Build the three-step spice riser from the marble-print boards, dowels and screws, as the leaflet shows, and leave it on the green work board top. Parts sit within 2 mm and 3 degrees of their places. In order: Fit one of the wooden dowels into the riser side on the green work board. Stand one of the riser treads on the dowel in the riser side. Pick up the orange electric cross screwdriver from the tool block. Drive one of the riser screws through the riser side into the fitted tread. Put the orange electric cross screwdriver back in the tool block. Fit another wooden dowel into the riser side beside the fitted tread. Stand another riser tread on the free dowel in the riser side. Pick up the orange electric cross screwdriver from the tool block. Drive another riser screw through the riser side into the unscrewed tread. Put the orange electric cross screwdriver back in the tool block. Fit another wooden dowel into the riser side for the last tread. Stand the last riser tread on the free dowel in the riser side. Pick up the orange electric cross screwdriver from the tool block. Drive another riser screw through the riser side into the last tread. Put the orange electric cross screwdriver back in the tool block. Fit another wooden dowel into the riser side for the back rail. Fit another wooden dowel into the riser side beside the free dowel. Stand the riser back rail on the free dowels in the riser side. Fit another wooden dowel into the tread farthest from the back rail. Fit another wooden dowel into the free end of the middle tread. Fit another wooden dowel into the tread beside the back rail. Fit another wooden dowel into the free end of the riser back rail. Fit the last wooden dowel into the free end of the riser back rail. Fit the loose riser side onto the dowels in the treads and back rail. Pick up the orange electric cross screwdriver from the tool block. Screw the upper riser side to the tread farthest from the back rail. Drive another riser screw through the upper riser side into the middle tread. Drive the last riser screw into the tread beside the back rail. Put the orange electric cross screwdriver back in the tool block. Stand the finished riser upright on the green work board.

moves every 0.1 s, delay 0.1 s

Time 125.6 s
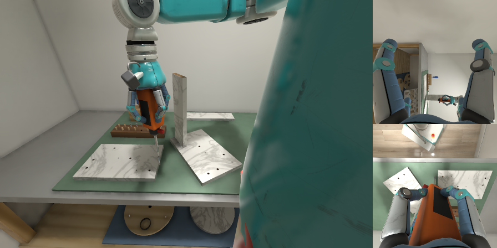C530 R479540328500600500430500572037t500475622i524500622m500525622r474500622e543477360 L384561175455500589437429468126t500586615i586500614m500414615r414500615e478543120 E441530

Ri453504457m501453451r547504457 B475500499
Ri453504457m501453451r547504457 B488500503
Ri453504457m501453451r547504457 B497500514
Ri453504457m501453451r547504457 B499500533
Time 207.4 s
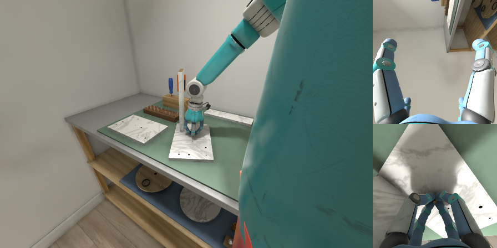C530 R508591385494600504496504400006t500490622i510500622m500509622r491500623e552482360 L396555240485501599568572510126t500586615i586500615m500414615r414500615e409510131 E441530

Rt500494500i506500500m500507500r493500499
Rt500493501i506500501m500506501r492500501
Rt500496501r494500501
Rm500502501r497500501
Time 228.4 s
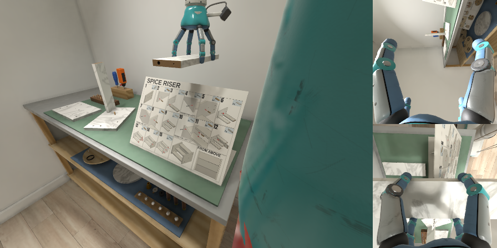C530 R507511375500600500404500472116t500436624i563500624m500565624r436500624e576452351 L396555240485501599568572509126t500586615i586500615m500414615r414500615e410509131 E441530

Ri429504478m498426477r574504477
R501499500i429504479m498426477r574504477
Ri429504479m498426477r574504477 B504500501
Rt500547496i429505479m498426477r574504477 B510500503
Ri429505479m498426477r574504477 B516500506
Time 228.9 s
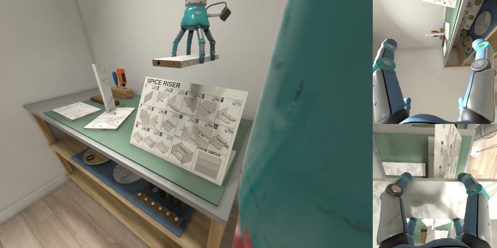C530 R507511375499600500404499472116t500436624i563500624m500565624r436500624e575452351 L395555240485501599568572510126t500586615i586500615m500414615r414500615e409509131 E441530

R498499501500500499500i429505479m498426477r574505477 B523500510
R499498500i429505479m497426477r574505477 B531501513
Ri429505479m497426477r574505477 B538501514
Ri429505479m497426477r574505477 B543501513
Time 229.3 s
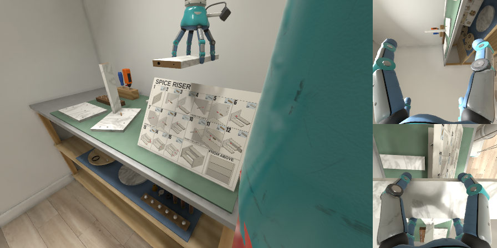C530 R507511375500600500404500472116t500436624i563500624m500565624r436500624e575452351 L395555240485501599568572510126t500586615i586500615m500414615r414500615e409509131 E441530

Ri429505479m497426477r574505477 B549502514
Ri429505479m497426477r574505477 B554502516
Ri429505479m497426477r574505477 B558503515
Rt500546496i430505479m497426477r574505477 B563503515
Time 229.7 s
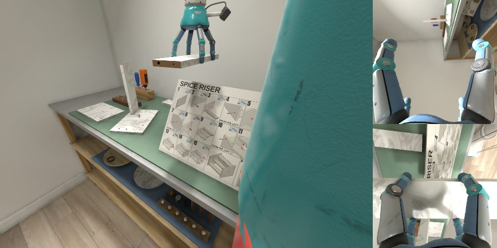C530 R507511375500600500404500472116t500436624i563500624m500565624r436500624e575452351 L395555240485501599568572509126t500586615i586500615m500414615r414500615e409509131 E441530

Ri430505479m497426477r574505477 B566503515
Ri430505479m497426477r574505477 B568503514
Ri430505479m497426476r574505476 B571504515
Ri430505479m497426476r574505476 B572504514
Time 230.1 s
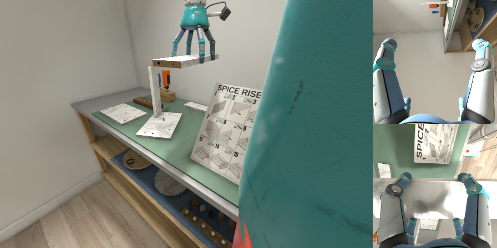C530 R507511375500600500404500472116t500435624i563500624m500565624r436500624e575452351 L395555240485501599568572509126t500586615i586500615m500414615r414500615e409509131 E441530

Ri430505480m497426477r574505477 B573504512
Ri430505480m497426477r574505477 B573504510
Ri430506480m497426477r574505477 B571504509
Ri430506480m497426477r574505477 B570504508
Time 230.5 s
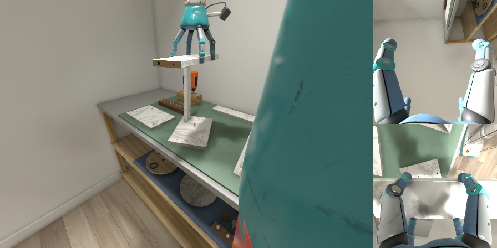C530 R507511375500600500404500472116t500435624i563500624m500564624r436500624e576452351 L396555240485501599569572509126t500586615i586500615m500414615r414500615e410509131 E441530

Ri430506480m497426477r574505477 B567504506
Ri430506480m497426477r574505477 B565504504
Rt500545497i430506480m497426477r574505477 L501498499 B560504503
Ri430506480m497426477r574506477 B557504502
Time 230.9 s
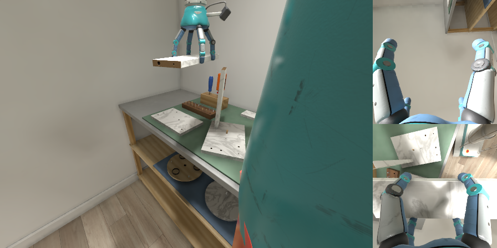C530 R507511375500600500404500472116t500435624i563500624m500564624r436500624e576452351 L396555240486501599569572509126t500586615i586500615m500414615r414500615e410509131 E441530

Ri430506480m497426477r574506477 B552504501
Ri430506480m497425477r574506477 B547504498
Ri430506480m497425477r574506476 B542504496
Ri430506480m497425477r574506476 B535505494
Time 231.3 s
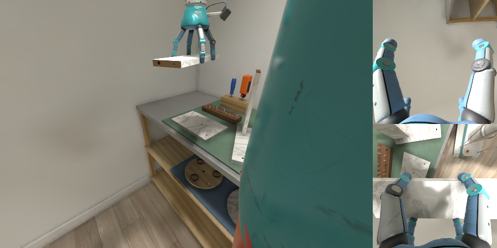C530 R507511375500600500404500472116t500435624i563500624m500564624r436500624e576452351 L396555240486501599569572509126t500586615i586500615m500414615r414500615e410509131 E441530

Ri430506480m497425477r574506476 B528505492
Ri430506480m497425477r574506476 B521505487
Ri430506480m497425477r574506476 B515505485
Ri430506480m497425477r574506476
